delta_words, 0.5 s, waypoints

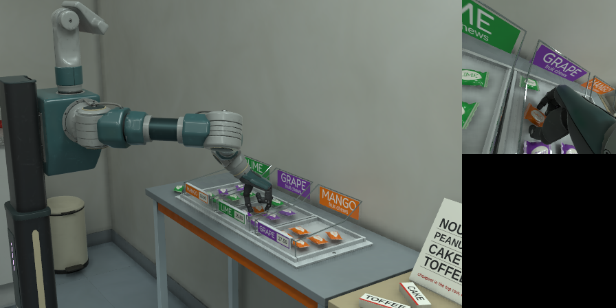R 79 695 1900, 0 100 0, 99 0 14, 22, tips 14 21 125, 15 72 125, 7 43 74, -10 40 66, -21 39 60. Base. Camera 713, 0 26 97, 100 1 0

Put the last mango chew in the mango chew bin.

R left 1 down 4 tipaway 0 close 18t501509499i501491499m500500497r500500497l500500497 B500499500
